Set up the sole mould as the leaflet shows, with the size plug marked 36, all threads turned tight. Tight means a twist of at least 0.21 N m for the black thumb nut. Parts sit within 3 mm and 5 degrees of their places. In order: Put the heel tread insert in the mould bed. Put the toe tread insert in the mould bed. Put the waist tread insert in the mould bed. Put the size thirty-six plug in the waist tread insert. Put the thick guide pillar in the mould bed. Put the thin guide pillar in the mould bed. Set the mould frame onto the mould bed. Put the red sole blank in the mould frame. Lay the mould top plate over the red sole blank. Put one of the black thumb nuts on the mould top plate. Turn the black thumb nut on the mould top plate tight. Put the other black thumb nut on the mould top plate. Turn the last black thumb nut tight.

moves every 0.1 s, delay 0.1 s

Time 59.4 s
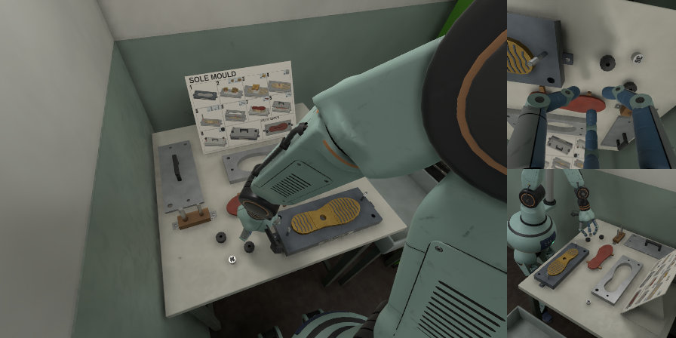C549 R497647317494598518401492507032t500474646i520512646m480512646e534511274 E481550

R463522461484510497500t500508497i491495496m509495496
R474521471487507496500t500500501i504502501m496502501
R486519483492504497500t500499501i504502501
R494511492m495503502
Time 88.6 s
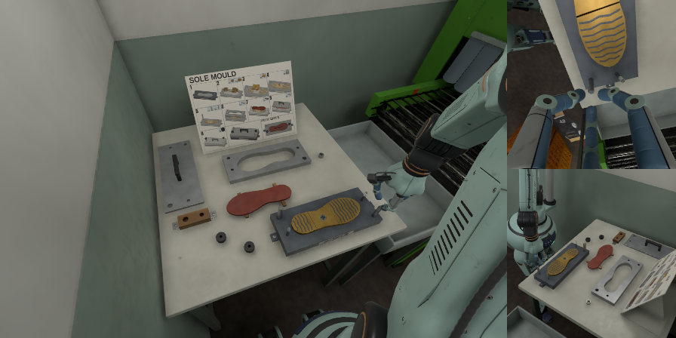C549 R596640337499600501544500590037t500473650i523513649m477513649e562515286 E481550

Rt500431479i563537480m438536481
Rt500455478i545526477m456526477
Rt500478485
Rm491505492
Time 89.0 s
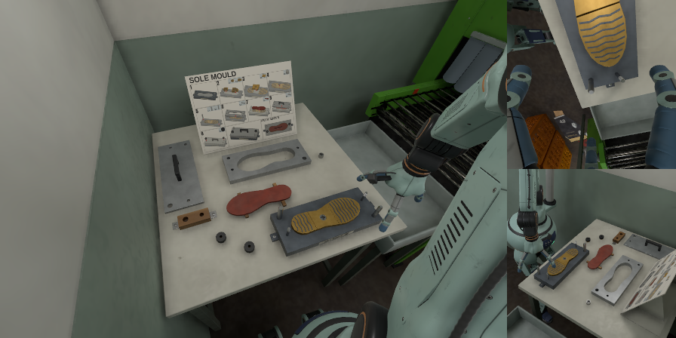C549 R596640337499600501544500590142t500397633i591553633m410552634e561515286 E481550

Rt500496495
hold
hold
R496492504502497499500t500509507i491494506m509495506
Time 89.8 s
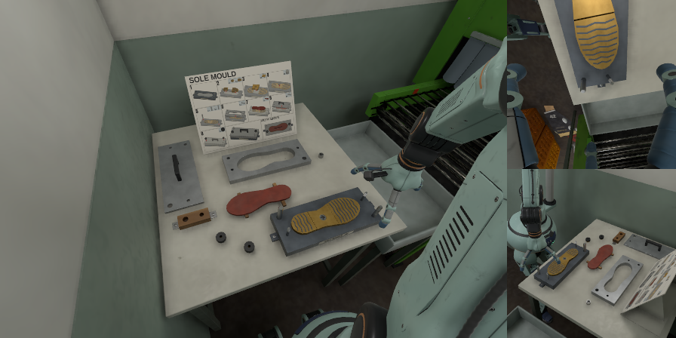C549 R590636344506599510525489596142t500403637i585549636m416548637e555513281 E481550

R461499540514463487500t500504502i492495505m507496504
R460502541511462487500t500501500i498499501m501499500
R458503542508462488500t500507504i491495505m508495505
R457504542504462488500t500498499i502501499m497502498
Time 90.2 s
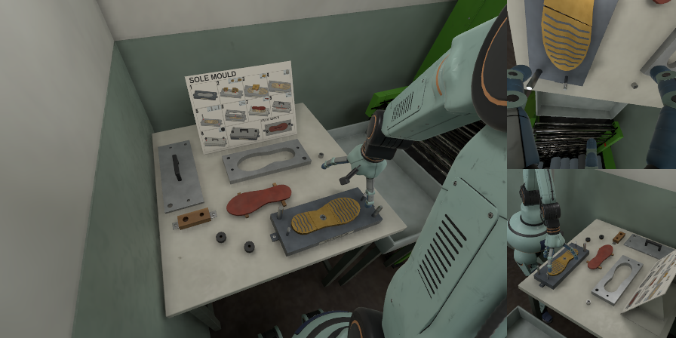C549 R574636361513594532468473591142t500405638i581547639m420546639e550513284 E481550

R455506543501460487500t500503502i495497503m504498503
R455508542497461487500t500498499i504502498m496502498
R454511541494462486500
R455512539490464484500
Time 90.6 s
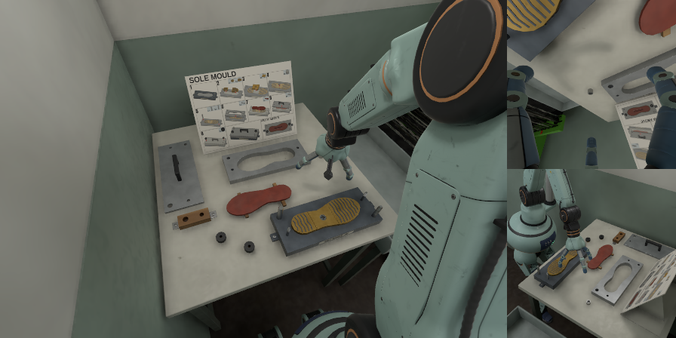C549 R557638378510592538423483562142t500407640i578545641m421546640e547518293 E481550

R454513537486465481500
R456514535484469479500
R458515532483472478500
R460516528484474477500
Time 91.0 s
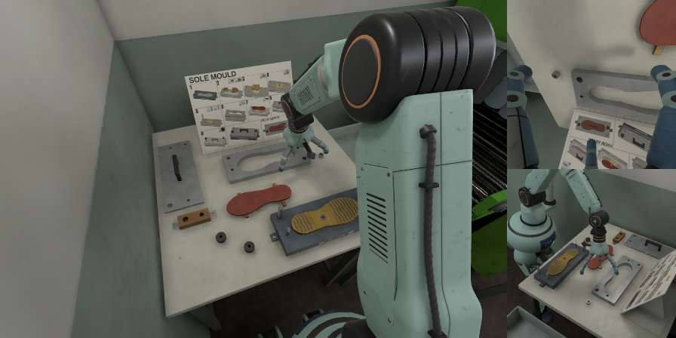C549 R535644395522595523402520509142t500405639i582547639m418547638e534535314 E481550

R464516524486477477500
R475516516490484483500
R485516509495491490500
R495510504498497496500
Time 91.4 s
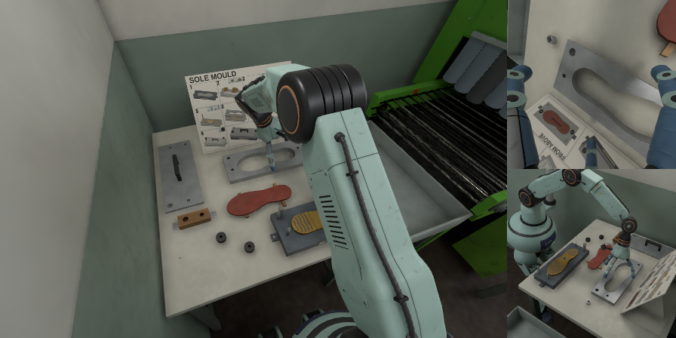C550 R523651403543589514414545475142t500405639i582547639m418547638e522553324 E481550

R499503501500499499500
R500500500
hold
hold
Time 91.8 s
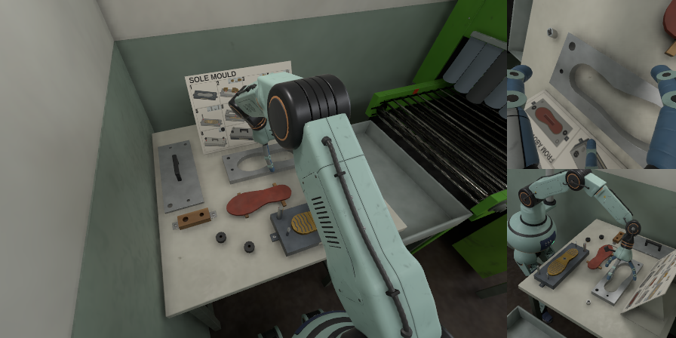C549 R522653404545588514416547473142t500405639i582547639m418547638e521554324 E481550

hold
R501507501
R502515501
R501519500
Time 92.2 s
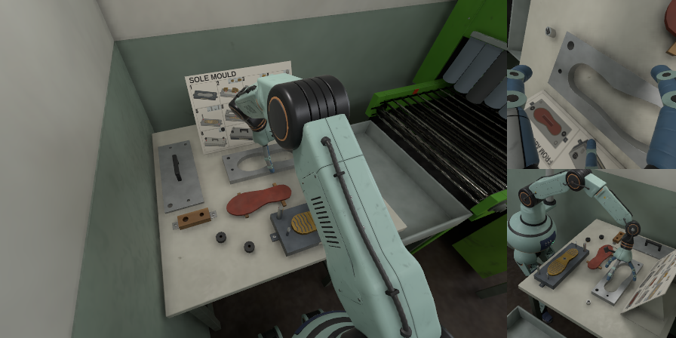C549 R522656404545588515416547473142t500405639i582547639m418547638e521555325 E481550

R500518500
R500514500
R500511500
R500506500
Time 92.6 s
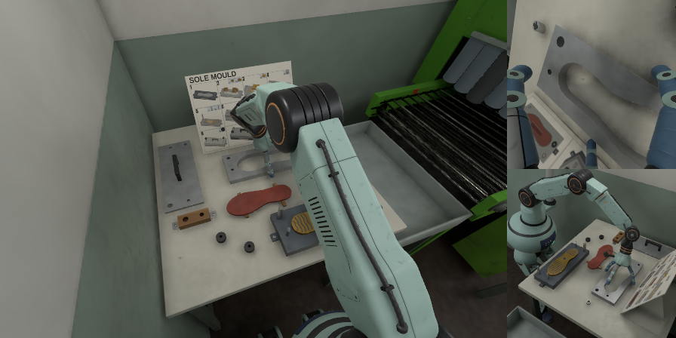C549 R522663404545588515416547473142t500405639i582547639m418547638e520559327 E481550

R500502500
hold
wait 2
R500499500t500512507i490495507m510495507
R500498500t500512508
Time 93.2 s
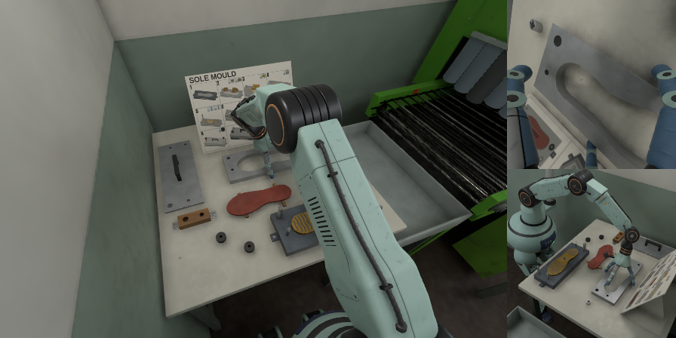C549 R522663404544588514416547473142t500408640i582547639m419546640e520559327 E481550

Rt500511506i489494507m510494507
Rt500508503i489494505m499500500
Rt500507501i489495503
Ri500502500
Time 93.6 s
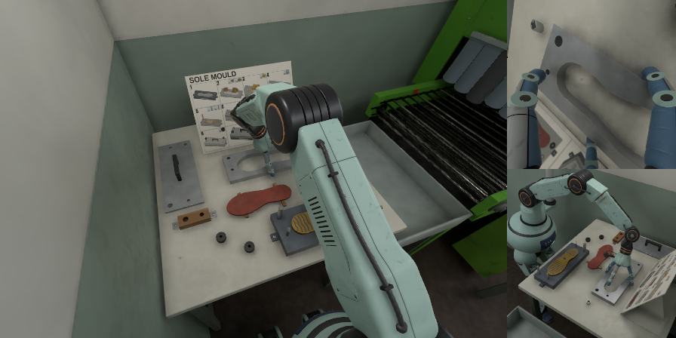C549 R522662404544589514416547473142t500422647i573541645m423544643e520559327 E481550

Rt500503500i503503499
Rt500504500
Rt500508500i501502499
R499501500t500508500
R498502499
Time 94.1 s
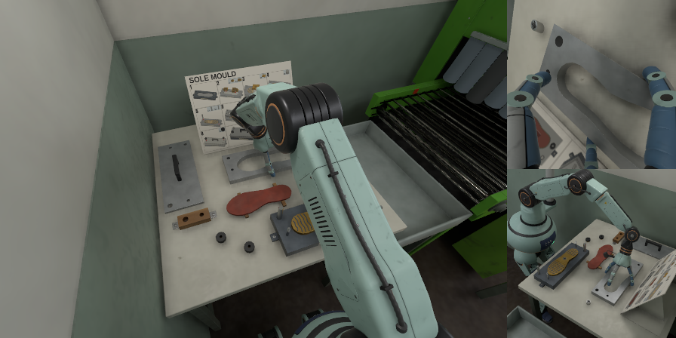C549 R522662404544588514416547473142t500430647i576542644m423544643e520559327 E481550

Rt500504500
R498502500
R498502500t500503500
R498502499
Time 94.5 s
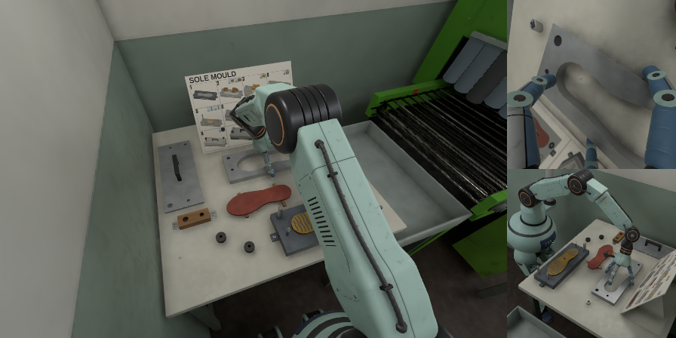C549 R522663404544588514416547473142t500435647i577541643m423544643e520559327 E481550

R498503499
Rt500502500
R499503500t500493500i495501501m507497503
R498503499t500504502i481494507m521489508
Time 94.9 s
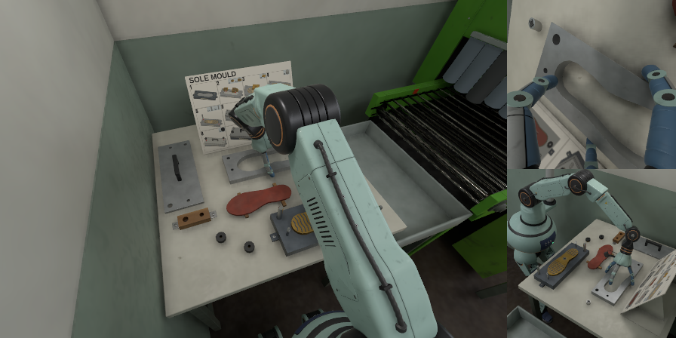C549 R521663404544589514416546472142t500437647i577540643m422544643e520559327 E481550

Rt500519501i464484508m538479509
R499504500t500531499i452477506m549474506
R501504500i453479504m547477504
Rm547480503
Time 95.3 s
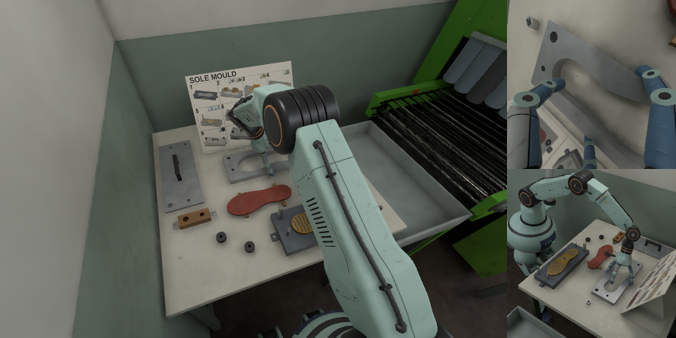C549 R520663403544589514416546473120t500453648i572532646m429534647e519559327 E481550

R503502501t500502501
R502502501t500499501
Rt500499500
Rt500501499
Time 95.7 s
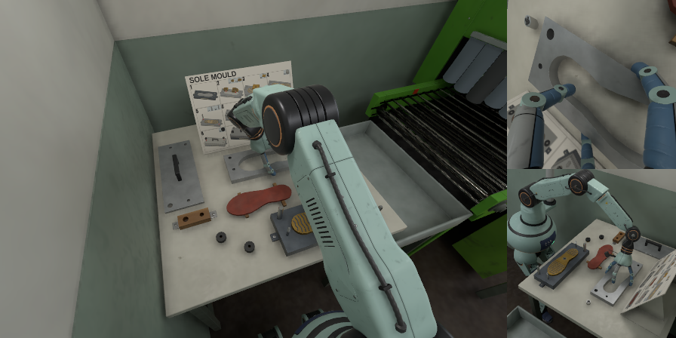C549 R520663403544589514416546473110t500464648i573527646m430527647e519559327 E481550

hold
hold
R503497500
R503492500t500499500
R502485500
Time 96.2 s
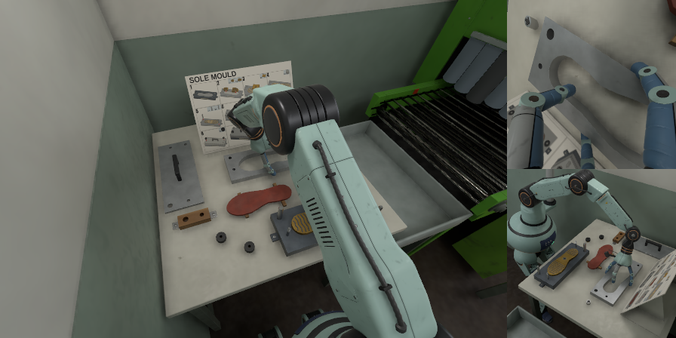C550 R520663403544589514416546473109t500465647i572527646m430527647e519559326 E481550

R500478500
R498476500
R499480499
R499486500
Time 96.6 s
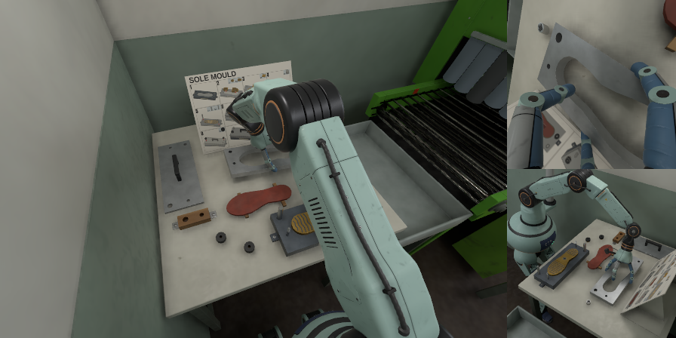C550 R520656403545588515416547473109t500464647i572527646m430527647e520555324 E481550

hold
hold
hold
hold
hold
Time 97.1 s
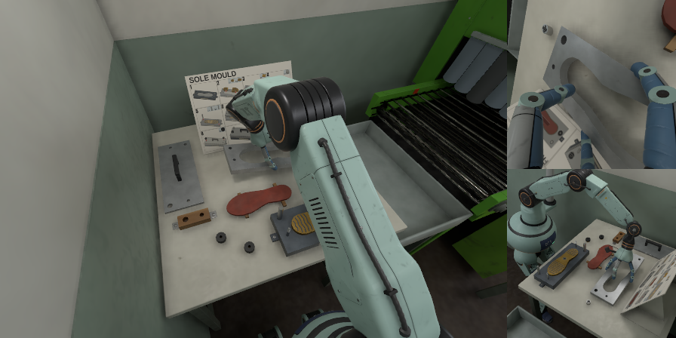C550 R520656403545588515416548473109t500464647i572527646m430527647e520555324 E481550

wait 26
R500501499
R499507499
R499510499
R499510499
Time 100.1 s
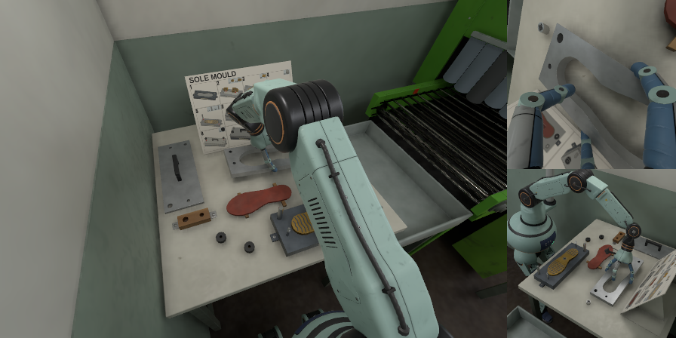C550 R520660403546588515416548473109t500464647i572526646m430527647e519557325 E481550

R500510498m546487502
R500509499
R499503499
R500503499
